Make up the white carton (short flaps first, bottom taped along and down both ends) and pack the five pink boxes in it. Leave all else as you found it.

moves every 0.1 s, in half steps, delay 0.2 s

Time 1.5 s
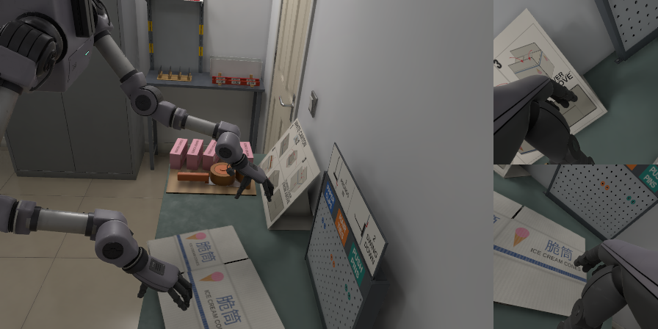C532 R464705415500600500600500506096t515488623i526605624m505606625r484606622l460602603e362633412 L524708528500600500400500494096t515512623i526395624m505394625r484394622l460398603e427635558

hold
R503494508512510504500 L501502523498490497500
R506484523529526511500 L503506558494476492500
R508478533541534518500 L500508582492468488500
R510478537545536520500 L499506588491466487500
R512476535546538522500 L499500578489466483500
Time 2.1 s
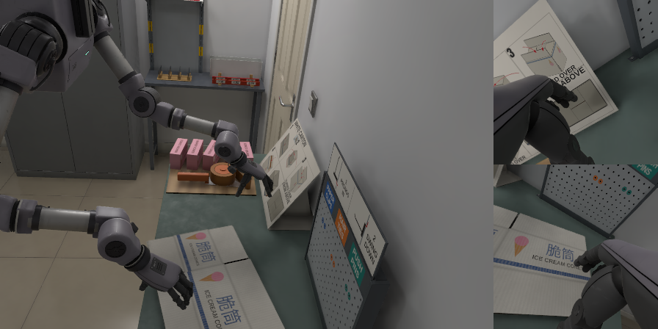C532 R464703417497599511600503497096t515488623i526605624m505606625r484606622l460602603e363632411 L524708534503600498401503486096t515512623i526395624m505394625r484394622l460398603e425638560

R510478537546538522500 L502490567487466480500
R509478535545536523500 L502482557484466480500
R507480536544534526500 L500476553483466478500
R509480535545532527500 L497472553482468476500
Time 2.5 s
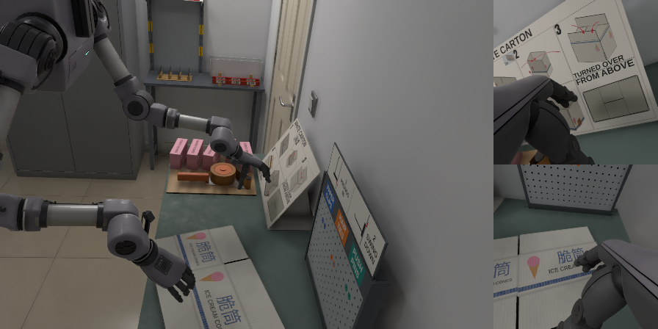C532 R467697428489586549592527472096t515488623i526605624m505606625r484606622l460602603e368630408 L525707552518598491410513458096t515512623i526395624m505394625r484394622l460398603e417644566

R509480538546532529500 L494470555480470475500
R507480539545530530500 L491468552480472475500
R506480542543528531500 L490466550480472475500
R508480540542528534500 L486462548479472473500
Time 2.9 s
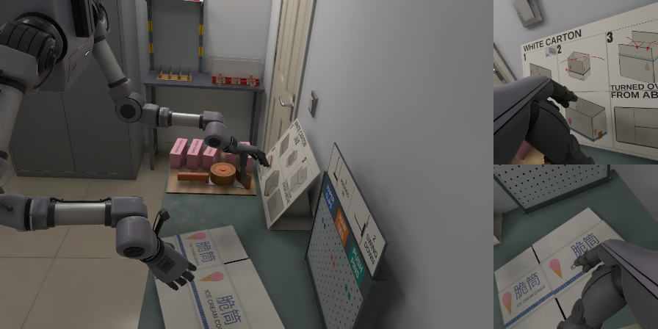C532 R468692437489563577575556465096t515488623i526605624m505606625r484606622l460602603e373629406 L525701563538591483426519436096t515512623i526395624m505394625r484394622l460398603e409649570

R506480542543526536500 L484456547478474471500
R507480543542522537500 L483454546478478471500
R509480545543520539500 L480450545478478471500
R506484534532514529500 L484462533484484477500
